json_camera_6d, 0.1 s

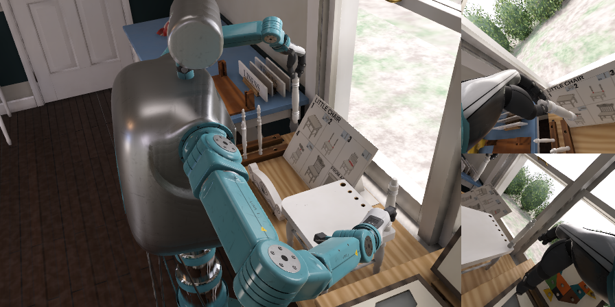R 353 200 1133, 33 52 79, 54 -79 29, 96, tips 15 -12 123, 21 106 124, 4 106 125. L 232 -285 1684, 7 80 60, -73 45 -52, 7, tips 15 -35 124, 24 -57 125, 7 -57 125. Base. Camera 1216, -7 -80 -59
{"right": {"position": [0.353, 0.200, 1.133], "rotation": [-0.773, -0.330, 0.542, 0.542, -0.787, 0.294], "gripper": 0.096, "thumb": [0.015, -0.012, 0.123], "index": [0.021, 0.106, 0.124], "middle": [0.004, 0.106, 0.125]}, "left": {"position": [0.232, -0.285, 1.684], "rotation": [0.683, 0.401, -0.610, -0.728, 0.448, -0.519], "gripper": 0.007, "thumb": [0.015, -0.035, 0.124], "index": [0.024, -0.057, 0.125], "middle": [0.007, -0.057, 0.125]}, "base": [0.000, 0.000, 0.000]}

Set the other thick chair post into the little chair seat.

{"right": {"position": [0.353, 0.200, 1.133], "rotation": [-0.773, -0.330, 0.542, 0.542, -0.788, 0.293], "gripper": 0.096, "thumb": [0.015, -0.012, 0.123], "index": [0.021, 0.106, 0.124], "middle": [0.004, 0.106, 0.125]}, "left": {"position": [0.244, -0.269, 1.641], "rotation": [0.546, 0.466, -0.697, -0.836, 0.366, -0.410], "gripper": 0.000, "thumb": [0.014, -0.046, 0.120], "index": [0.023, -0.051, 0.123], "middle": [0.006, -0.050, 0.122]}, "base": [0.000, 0.000, 0.000]}
